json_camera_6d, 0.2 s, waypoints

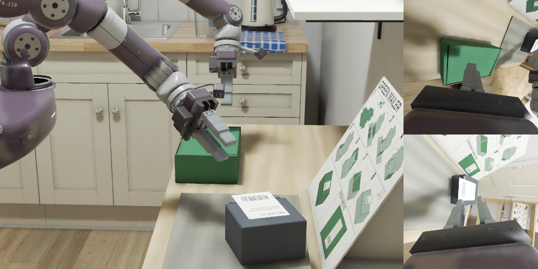R 43 25 1307, 58 67 -46, 34 -71 -62, 32. L 63 -86 1706, -2 98 -21, -6 -21 -98, 0. Base. Camera 1380, -1 -95 -30
{"right": {"position": [0.043, 0.025, 1.307], "rotation": [0.744, -0.201, 0.637, 0.337, -0.711, -0.617], "gripper": 0.032}, "left": {"position": [0.063, -0.086, 1.706], "rotation": [0.998, 0.009, -0.062, -0.059, -0.210, -0.976], "gripper": 0.000}, "base": [0.000, 0.000, 0.000]}

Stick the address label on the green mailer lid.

{"right": {"position": [0.040, 0.027, 1.302], "rotation": [0.778, -0.204, 0.595, 0.312, -0.696, -0.646], "gripper": 0.032}, "left": {"position": [0.063, -0.086, 1.705], "rotation": [0.998, 0.009, -0.062, -0.059, -0.211, -0.976], "gripper": 0.000}, "base": [0.000, 0.000, 0.000]}
